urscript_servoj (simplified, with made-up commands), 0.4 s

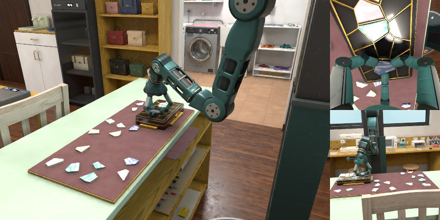R joints 9 6 118 -19 -88 -156, 440 -93 54, 0 0 -100, -78 62 0, 33, tips 0 -26 136, 21 12 136, -21 12 136. Torso joints 648. Base. Camera -40 799 506, 40 -83 -40, -90 -44 0
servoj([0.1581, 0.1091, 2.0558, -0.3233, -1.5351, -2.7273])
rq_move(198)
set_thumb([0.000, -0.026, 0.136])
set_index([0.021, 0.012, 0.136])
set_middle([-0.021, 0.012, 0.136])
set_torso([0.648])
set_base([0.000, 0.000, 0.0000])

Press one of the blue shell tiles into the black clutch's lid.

servoj([0.1594, 0.1075, 2.0542, -0.3216, -1.5307, -2.7264])
rq_move(190)
set_thumb([0.000, -0.028, 0.136])
set_index([0.023, 0.013, 0.136])
set_middle([-0.024, 0.013, 0.136])
set_base([0.000, 0.000, -0.0002])
